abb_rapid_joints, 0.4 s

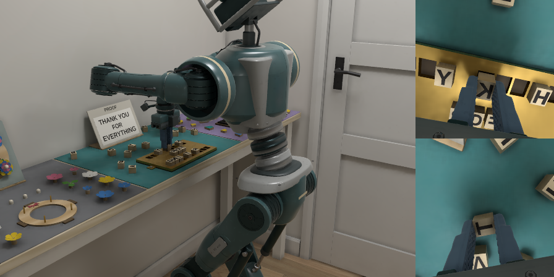R joints 94 39 -112 93 -91 62 -160, 515 -177 26, 13 9 -99, 57 -82 0, 24. L joints 91 14 -105 105 -93 75 92, 367 -6 36, 0 -1 -100, 0 -100 1, 19. Torso joints 349. Base. Camera -713 1284 609, 54 -78 -31, -82 -57 0
T_ROB_R: MoveAbsJ [94.1,39.1,-112.1,93.3,-91.0,61.7,-160.5], vmax, fine, tool0;
T_ROB_R: g_MoveTo 23.7;
T_ROB_L: MoveAbsJ [91.0,14.2,-105.1,105.5,-93.0,74.9,91.7], vmax, fine, tool0;
T_ROB_L: g_MoveTo 19.0;
Set_torso [348.9];
Set_base [0.0,0.0,0.0];

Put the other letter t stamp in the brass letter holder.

T_ROB_R: MoveAbsJ [93.9,39.0,-112.1,93.0,-91.0,61.6,-160.7], vmax, fine, tool0;
T_ROB_R: g_MoveTo 17.0;
T_ROB_L: MoveAbsJ [90.1,13.8,-105.8,104.7,-93.7,74.4,91.5], vmax, fine, tool0;
T_ROB_L: g_MoveTo 9.2;
Set_base [-0.2,0.0,0.0];
